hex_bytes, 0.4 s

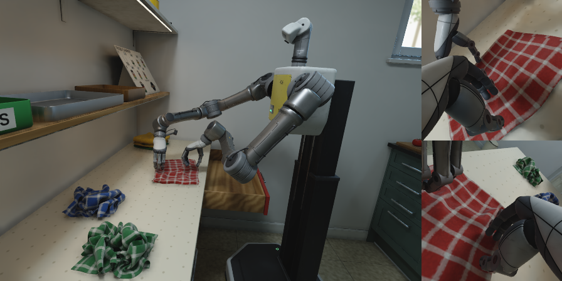R -235 475 1178, -4 100 0, 16 0 -99, 36, tips 14 24 134, 25 77 135, 7 77 135, -12 77 131. L -67 458 1191, -1 100 0, 99 1 -13, 37, tips 14 -24 134, 25 -77 136, 6 -78 135, -11 -79 131. Base. Camera 1313, 2 26 97, 100 -7 0

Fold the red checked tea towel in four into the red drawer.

812809828800800800A628008008008008008008008008008008008008777D38467FD7F1634A3E800800800800800800800800800800800800800800800
